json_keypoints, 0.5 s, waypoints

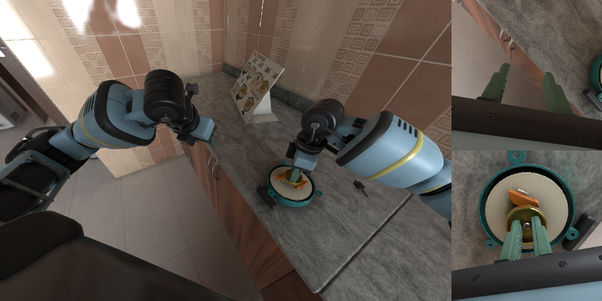R 535 -94 63, 0 0 -100, -99 15 0, 16. L 513 191 153, 51 -8 -86, -13 -99 1, 49. Base. Head 17 43. Camera 188 25 447, 70 22 -68, 30 -95 0
{"right": {"points": [535.7, -93.7, 183.1, 552.9, -96.4, 63.0, 517.5, -91.2, 63.2]}, "left": {"points": [452.0, 200.3, 255.8, 508.9, 157.0, 153.4, 518.0, 225.3, 152.8]}, "base": [0.0, 0.0, 0.000], "head": [0.302, 0.749]}

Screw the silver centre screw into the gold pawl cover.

{"right": {"points": [535.6, -93.5, 182.1, 552.5, -90.1, 62.0, 517.8, -97.3, 62.2]}, "left": {"points": [452.0, 200.3, 255.7, 508.9, 157.0, 153.3, 518.0, 225.2, 152.7]}, "head": [0.304, 0.751]}
